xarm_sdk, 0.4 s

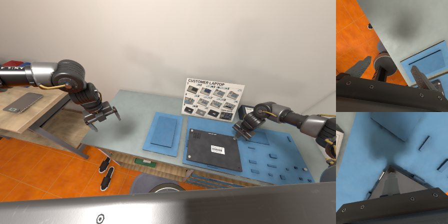R 442 -488 887, 0 0 -100, -87 -49 0, 0. L 455 296 1099, 0 0 -100, 54 -84 0, 110. Base. Camera 116 -4 1594, 63 -3 -78, -5 -100 0
right.set_servo_cartesian([442.0, -488.3, 887.0, 179.9, 0.0, -60.5])
right.set_gripper_position(0)
left.set_servo_cartesian([455.0, 296.4, 1098.8, 179.8, 0.1, 32.4])
left.set_gripper_position(850)
base.move(0.0, 0.0, 0.0)

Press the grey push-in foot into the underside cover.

right.set_servo_cartesian([441.2, -488.1, 874.9, 179.9, 0.0, -60.4])
left.set_servo_cartesian([454.7, 296.5, 1098.9, 179.8, 0.1, 32.4])
base.move(0.0, -0.1, 0.0)
